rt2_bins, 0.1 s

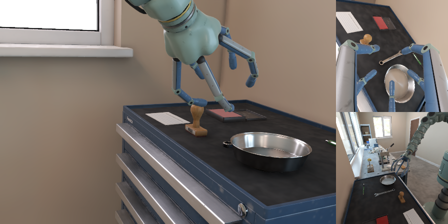R 497 386 143, 22 76 -62, 86 -45 -24, 92, tips 0 -59 192, 47 -15 192, 29 39 192, -29 39 192, -46 -15 192. Camera 642 -301 250, -34 91 -23, 93 36 4

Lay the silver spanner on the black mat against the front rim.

0 132 139 125 120 133 121 155 128 131 128 124 129 128 126 125 128 130 125 128 132 129 128
